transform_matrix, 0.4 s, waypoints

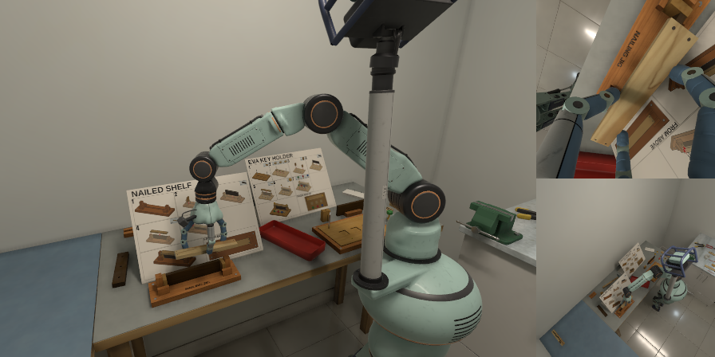R 236 559 131, -5 5 -100, 100 1 -4, 81, tips 0 -17 149, 59 28 147, -57 28 148. Base. Camera -521 725 634, 84 -41 -35, -44 -90 0
matrix: -0.011 0.999 -0.045 0.236 0.999 0.014 0.051 0.559 0.052 -0.045 -0.998 0.131; gripper: 0.081; thumb: 0.000 -0.017 0.149; index: 0.059 0.028 0.147; middle: -0.057 0.028 0.148
base: 0.000 0.000 0.000

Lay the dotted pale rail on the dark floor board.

matrix: -0.011 0.999 -0.045 0.235 0.999 0.014 0.050 0.559 0.051 -0.044 -0.998 0.131; gripper: 0.066; thumb: 0.000 -0.012 0.147; index: 0.057 0.025 0.147; middle: -0.055 0.024 0.148
base: 0.003 0.044 0.000
